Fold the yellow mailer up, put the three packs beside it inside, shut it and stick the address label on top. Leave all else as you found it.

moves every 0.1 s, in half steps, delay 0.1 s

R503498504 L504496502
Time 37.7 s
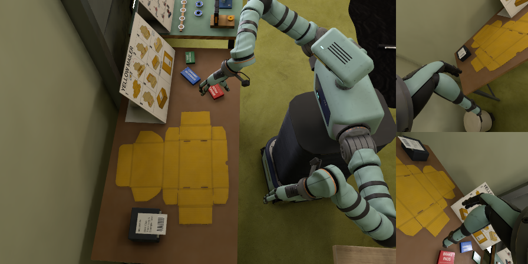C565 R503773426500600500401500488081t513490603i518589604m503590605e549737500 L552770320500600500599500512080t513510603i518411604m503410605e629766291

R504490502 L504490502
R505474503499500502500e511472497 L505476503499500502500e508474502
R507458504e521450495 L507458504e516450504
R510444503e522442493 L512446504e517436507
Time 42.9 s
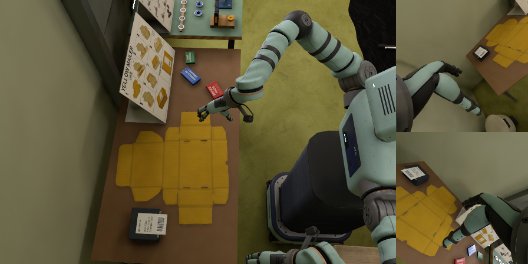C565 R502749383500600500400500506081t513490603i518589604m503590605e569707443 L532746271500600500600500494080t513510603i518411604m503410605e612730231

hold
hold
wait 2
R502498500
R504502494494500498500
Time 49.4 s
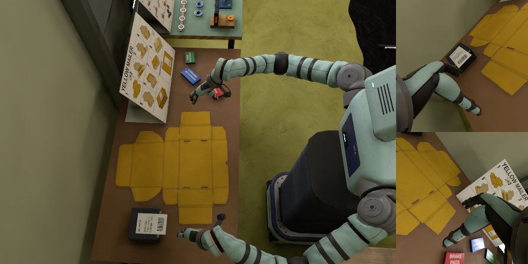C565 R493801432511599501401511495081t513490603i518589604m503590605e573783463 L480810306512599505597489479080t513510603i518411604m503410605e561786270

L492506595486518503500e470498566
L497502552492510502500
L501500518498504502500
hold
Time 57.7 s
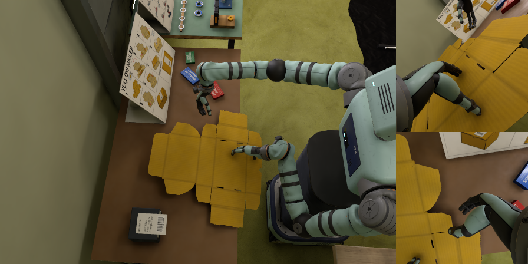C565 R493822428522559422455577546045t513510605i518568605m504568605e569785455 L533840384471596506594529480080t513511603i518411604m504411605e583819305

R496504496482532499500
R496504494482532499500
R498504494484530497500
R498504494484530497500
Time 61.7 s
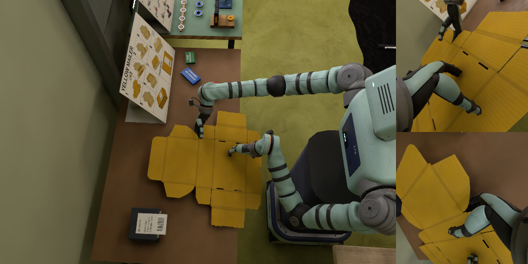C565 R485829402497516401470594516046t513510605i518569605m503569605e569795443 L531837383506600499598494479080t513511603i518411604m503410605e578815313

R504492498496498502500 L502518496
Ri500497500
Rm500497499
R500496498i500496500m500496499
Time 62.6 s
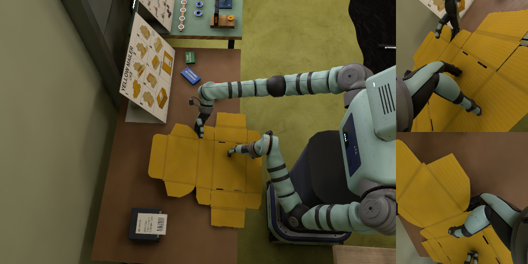C565 R486828402498514401469594514047t513511605i517570605m503570605e570796443 L531838383504600499598496479080t513511603i518411604m504410605e578815312

R528466498494494528500i501494500
R534468498496494530500m500494499
R536472496498494532500 L502514496
R538472494498494532500
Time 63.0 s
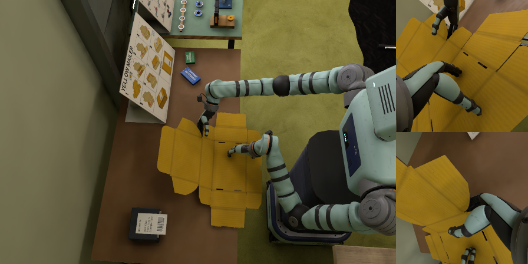C565 R492822402498511401449585510045t513511605i518566606m503570606e581805449 L530838383504600499598496479080t513511603i518411604m503411605e578815312

R540476494500496532500i499498500m500493499
R538484494500496532500i499500500
R534490494502496532500i499502500e544536491
R532494494502498532500i500503500m501492498
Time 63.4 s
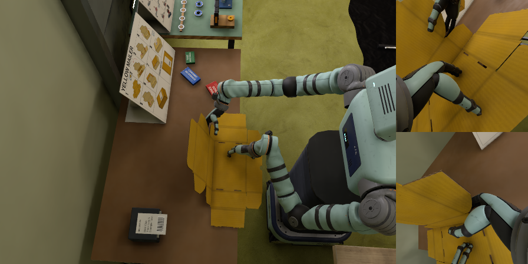C565 R500818401499512401429569509044t513511605i518565606m503570606e592813450 L530838383504600499598496479080t513511603i518411604m503410605e578815312

R532498494502500530500i500503500
R532498494504500530500m500492498
R532500494504500532500
R530500496504500532500
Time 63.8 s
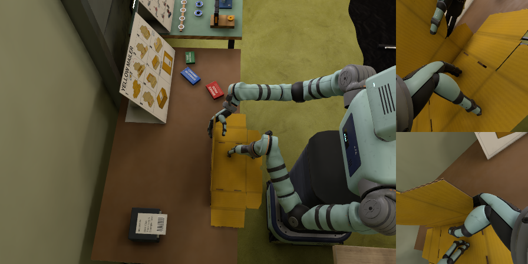C565 R506818400495514401414549511045t513511605i518568605m504568605e602820447 L530838383504600499598496479080t513511603i518411604m504410605e578815312

R532502494504498532500m500494499
R536508494504498532500
R536512494504498532500m500495500e548524469
R534514494506498532500e544520465
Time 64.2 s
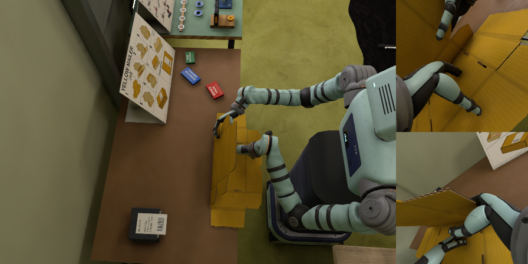C565 R514819399492516402404526512044t513511605i518568605m504566605e613825442 L531838383504600499598496479080t513511603i518411604m503410605e578815312

R532514494506500530500
R530518494504500530500m500497500
R530520494504498532500e537510490
R528520494504500530500e534504500 Lm500502501
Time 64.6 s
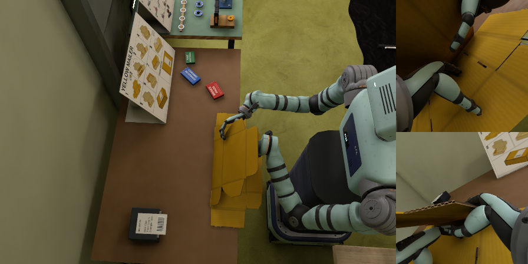C565 R520823398488517402401501512044t513511605i518568605m504567605e622828437 L531838383504600499598496479080t513511603i518411604m504410605e578815312

R520516497501500522500m499496499e524502501
R510508495
R498498496500498492500
R484486499499498476500m499490498
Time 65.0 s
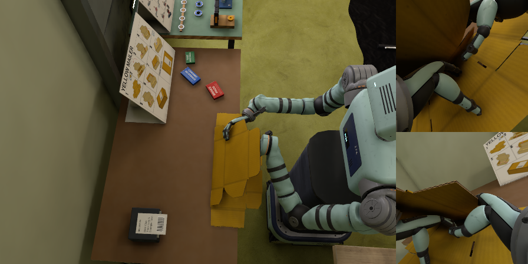C565 R523826398485517402402488513047t513511605i518568605m504572606e624829437 L531838383504600499598496479080t513511603i518411604m503410605e578815312

R474478500496498466500
R470476502496498462500m499493499
R466478504496500462500
R466480504496502464500 Lm500502501
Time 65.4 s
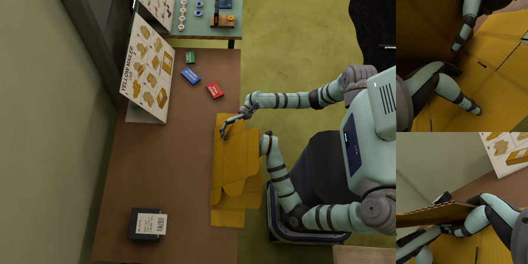C565 R517821398491517402401513511043t513511605i518568605m503564604e615824447 L530838383504600499598496479080t513511603i518411604m504410605e578815312

R464484504494502464500m500499500
R460486504494500464500m500501500
R458492504496500466500
R456496505496500466500m500503501e440470508 Lm500503502
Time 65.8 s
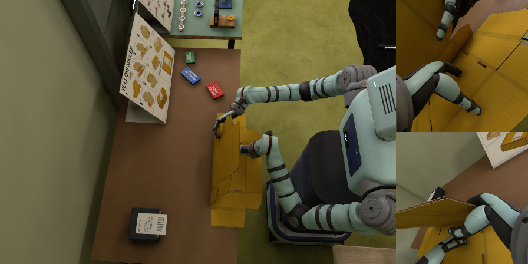C565 R509818399495514401409540510043t513511605i518568605m503564604e603818452 L530838383504600499598495479080t513511603i518411604m504410605e578815312

R454500505496500464500m500503501
R452502503498502464500
R464500504498502474500m500502500
R484498501
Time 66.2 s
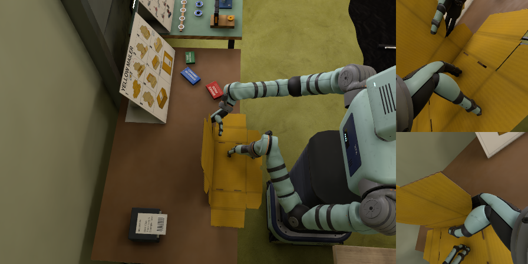C565 R499819401498512401422562509044t513511605i518568605m503567605e590811453 L530838383504600499598495479080t513511603i518411604m504410605e578815312

R496496498502500498500
hold
hold
hold
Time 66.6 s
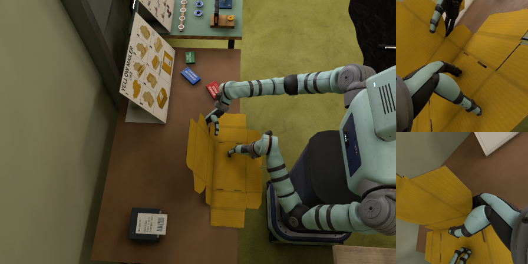C565 R498819401498512401424564509045t513511605i518568605m503568605e590810453 L530838383504600499598496479080t513511603i518411604m504410605e578815312

Rm501500500
R500498496
hold
hold
hold
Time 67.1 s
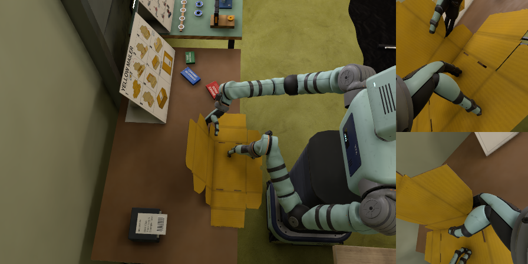C565 R498819401498512401424564509045t513511605i518568605m504569605e589810453 L530838383504600499598496479080t513511603i518411604m504410605e578815312

R504500542500500502500
R511500583500500504500
R518500597500500504500 Lm499503501
R523500589502500506500
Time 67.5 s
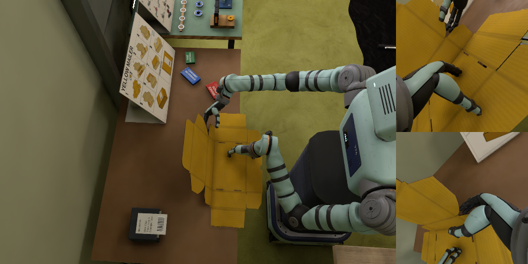C565 R500819415498512401423563509045t513511605i518568606m504569605e593808459 L530838383504600499598496479080t513511603i518411604m503410605e578815312

R522498559513494509500
R516496527523488513500
R513496511527488514500
R514496507529488516500e504496508
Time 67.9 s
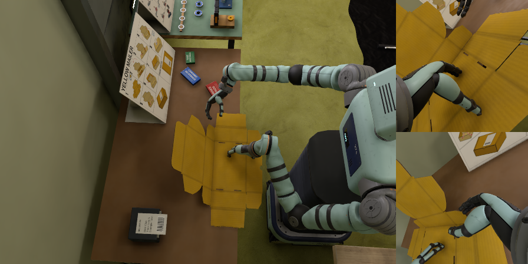C565 R504820425502526404416553513045t513511605i518568606m504569605e596806465 L530838383504600499598495479080t513511603i518411604m503410605e578815312

R514496505531486516500e504498508
R514496505531486516500 Lm500503502
R516496505529486516500
R520494503529486516500
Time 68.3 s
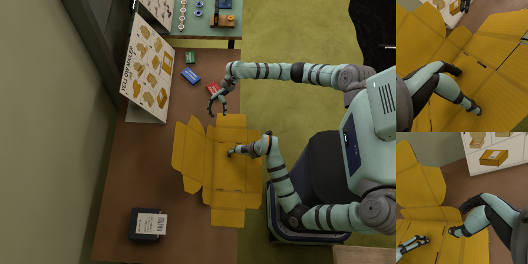C565 R507820426507549413409539514045t513511605i518568606m504569605e598806467 L530838383504600499598495479080t513511603i518411604m503410605e578815312

R520496503531486516500
R520496503531486516500
R520498503529486516500
R520498505529486516500
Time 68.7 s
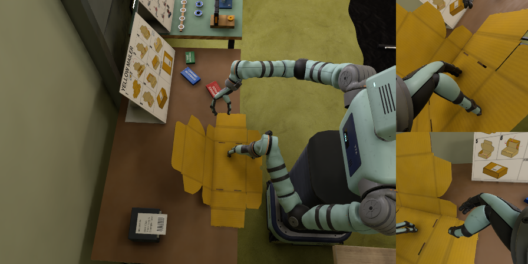C565 R512821428508569428403523512045t513511605i518568606m504569605e602805470 L531838383504600499598495479080t513511603i518411604m503410605e578815312

R520496503529486516500
R520496503529486516500 L502506494500502494500
R520498503529486516500 L495480482497514490500e473480476
R520498503529486516500 L488456471497528488500e443458455
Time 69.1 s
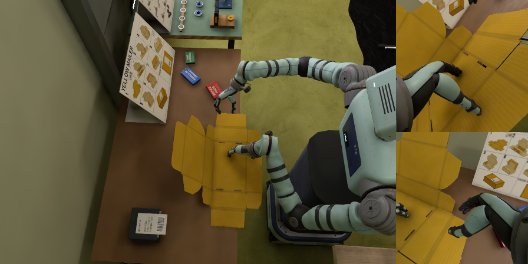C565 R516821430504584446400508505045t513511605i518568606m504569605e606804473 L530837382507600497596493474080t513511603i518411604m503412606e575813310

R522498501531486516500 L488460473498536492500m500500499e443454449
R524498501531486516500 L491480481496538496500m500498499e462464460
R526496502529486516500 L489490481496538496500
R526498502529486516500e520506501 L487494479498538496500
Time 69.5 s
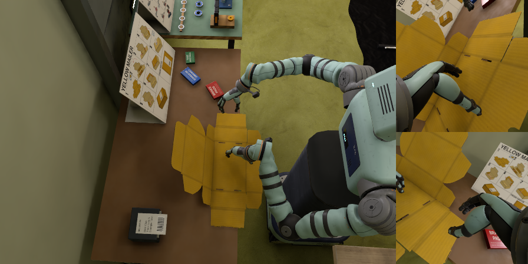C565 R521821431497594467400495495045t513511605i518568606m504569605e610804475 L527832377509599492585488449080t513511603i518411604m503411606e566805301

R524500503529488516500 L485496479498538498500
R522500501529488516500 L483496477498536498500
R522500501531486516500 L483496477498536498500
R526500496527486516500 L483494479498536498500
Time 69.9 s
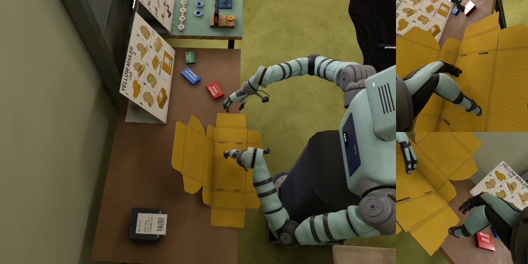C565 R525822433487599489403485482045t513511605i518568606m504569605e616805476 L523831372508599488567486427080t513511603i518411604m503411606e563801294

R538502470511482519500 L485494479498538498500
R552506439497476520500 L485494479498538498500
R560508424491476523500 L485494479498536498500
R560508422487476523500 L485496477498536498500
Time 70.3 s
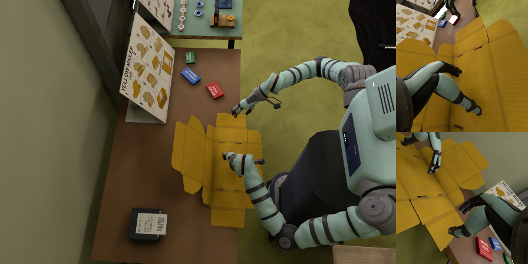C565 R535824422472595488410470467045t513511605i518568606m504569605e628810473 L519830368505599484542483411080t513511603i518411604m503411606e561797291

R558508424487474523500 L485496477496538498500
R558510424487474523500 L485494479496538498500
R554510429487474523500 L485494479498536498500
R548512433489476521500 L485494479498536498500
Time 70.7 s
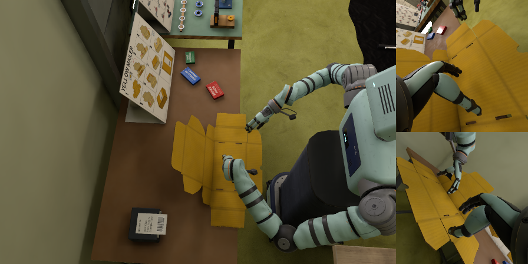C565 R547826405460587473425452454045t513511605i518568606m504569605e641814468 L515830363502598481515481403080t513511603i518411604m503411606e558794291

R540518434489480519500 L485496479496538498500
R530526432489482517500e519516475 L485498481498534498500
R518540427491486513500 L491510488498520500500
R505550424492490508500 L500526494
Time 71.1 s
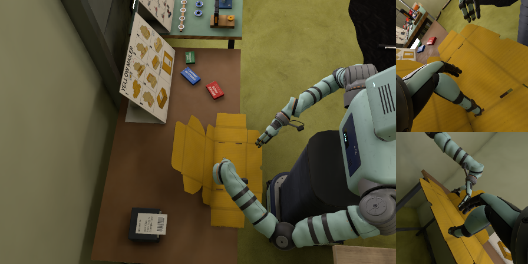C565 R554832389453579461439439450045t513511605i518568606m504569605e647818461 L512831360498598479492479403080t513511603i518411604m503411606e556791293

R500554424492490508500 L502530498
R498552428492490508500 L502528498500500500500
R499530456494494504500 L502522500
R501508486 L502516500m500499500
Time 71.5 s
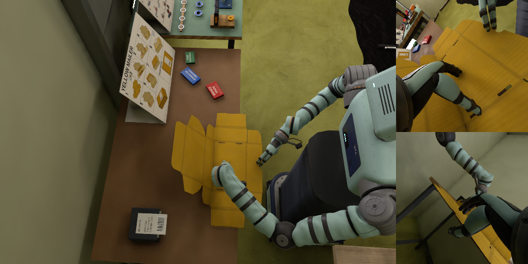C565 R553842375451574455445433450045t513511605i518568606m504569605e643822454 L512836360498598480491480402080t513511603i518411604m503412605e558794294

R500500500 L502516498
Lm500497500
Lm500496501
Lm500495501
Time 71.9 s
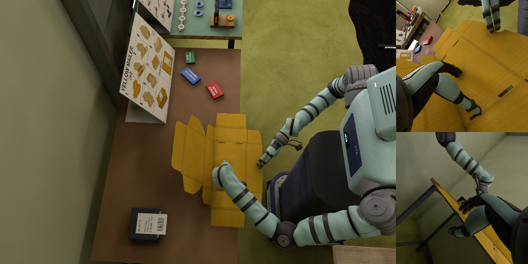C565 R553843375451574454445433450045t513511605i518568606m504569605e642822454 L512837360498598482491482402080t513511603i518411604m504413604e558794294

L502512496m500494501
hold
Lm500494501
R500498502 Lm500493501
hold
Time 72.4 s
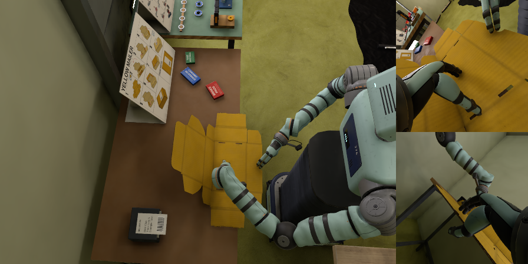C565 R553843375451575454445433450045t513511605i518568606m504569605e642822454 L512837360498598482491482402080t513511603i518411604m504413605e558794293

Lm500492501
hold
Lm500491500
R488496503500498500500 Lm499491500
R470494508500494500500
R469480510500496500500 Lm499490499
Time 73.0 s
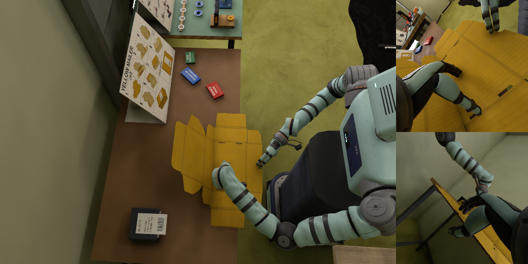C565 R551842375452574454446433449045t513511605i518568606m504569605e637821457 L512836360497598482491482402080t513511603i518411604m504412606e558794293

R480454507500504500500
R486438503500512500500
R480436501500518502500 Lm499489499
R468442504500524502500t498503500
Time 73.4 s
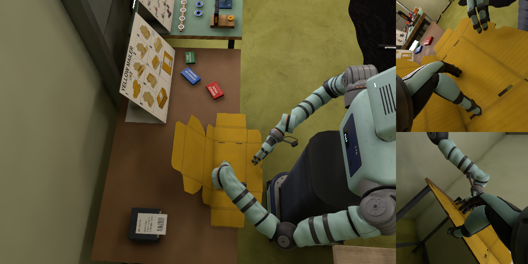C565 R547833377450575456443433451049t514507605i518568606m504569605e638825450 L512836360498598482491482402080t513511603i518411604m503412606e558794293

R458450506500526500500t498505500 Lm499489498
R448460507500526500500t498506500
R440472508500526500500t497508500e476516425 Lm500489498
R438488508500526500500t497509500e463510450
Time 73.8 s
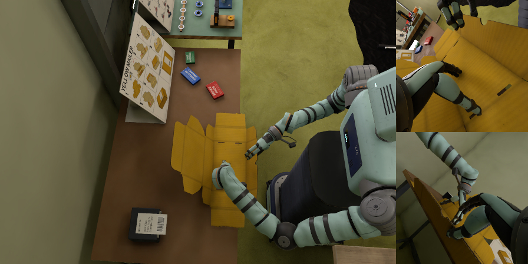C565 R537823378442574466435433463051t514505605i518568606m504569605e636830433 L512836359497598482492482402080t513511603i518411604m502411605e558794293

R436502508500522500500t497510499e456506473
R442512507502518500500t498509499e461502486
R456516507502514502500t498509499e470500496 Lm501490499
R472514504500508502500e482500499 Lm502490499
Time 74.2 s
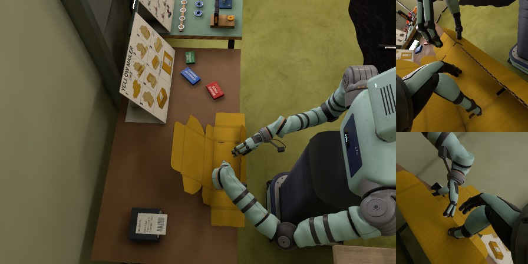C565 R524824380438575476430434473046t513510604i518568606m504569605e628830430 L512836359497598482492482402080t513511603i518411604m503410605e558794293

hold
R508496500500496502500e501498518
R530486498500490502500e508494538 Lm502491499
R546482497500486500500t499502500
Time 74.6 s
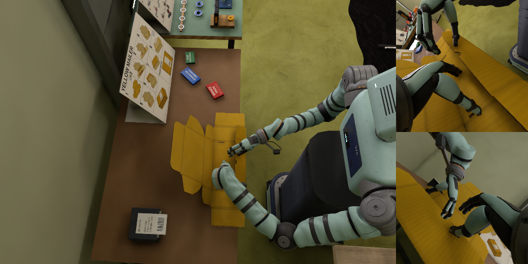C565 R524824380438574476431433473041t512515604i518568606m504569605e628830433 L512836359498598482492482402080t513511603i518411604m503409605e558794293

R554488495500482500500
R558500493500478500500t500498501
R558510495500476500500t500498501
R544512495498480500500t500497501
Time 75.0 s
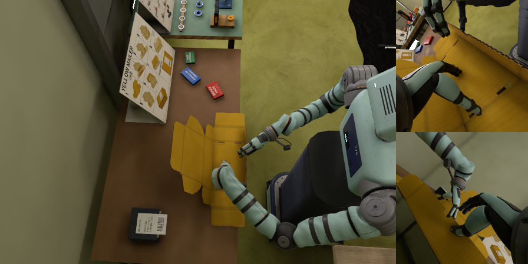C565 R536823378441574468435433464041t511515604i518568606m504569605e633827445 L512836359498598482492482402080t513511603i518411604m503410605e558794293

R520506499t501497500
Rt501497500 Lm502491499
Lm502491499
Rt501499500
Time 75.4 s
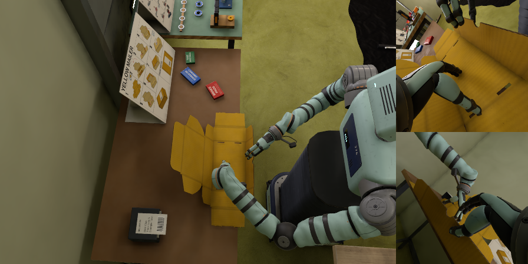C565 R540824378443574464437433460044t512511605i518568606m504569605e634826448 L512836359498598482492482402080t513511603i518411604m503410605e558794293

Lm502492499
R505500522502496498500
R515504555506492494500
R517502581505492490500
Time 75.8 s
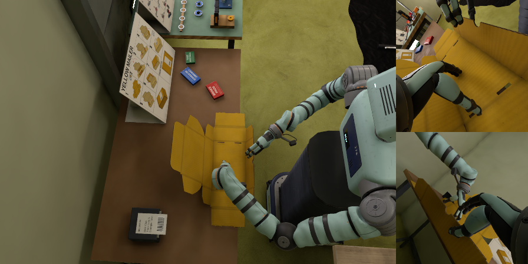C565 R542825383446576464437435457045t513511605i518568606m504569605e634822456 L512836359498598483492482402080t513511603i518411604m503409605e558794293

R512496593507496488500
R501500592509498485500
R493512583513500481500
R482528563517502477500
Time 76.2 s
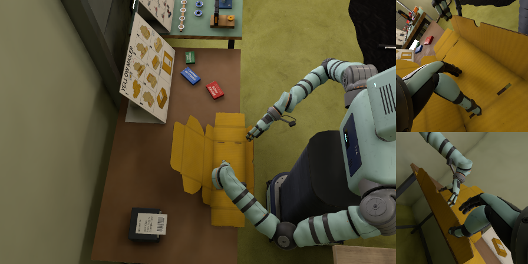C565 R543826403456584469431446452045t513511605i518568606m504569605e632806477 L512836360497598482492482402080t513511603i518411604m503410605e558794293

R470542540518506473500
R463534518519500475500
R460506502513488483500
R457488492509478489500
